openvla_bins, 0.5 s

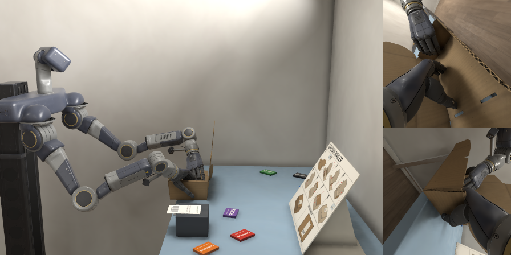R 0 278 1724, 64 76 9, 9 -20 98, 8, tips 13 33 124, 21 56 124, 4 56 124, -12 56 121, -28 57 109. L 25 258 1877, 31 94 13, 12 -18 98, 92, tips 9 7 124, 18 -103 124, 4 -98 125, -12 -100 122, -28 -100 105. Base. Camera 1486, -1 -98 -20

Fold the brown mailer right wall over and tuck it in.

128 132 129 128 128 128 0 128 128 128 128 129 128 128 128 128 128 128 128 128 128 128 128 128 128 128 128 128 206 128 128 128 128 128 128 128 128 128 128 128 128 128 128 128 128 128 128
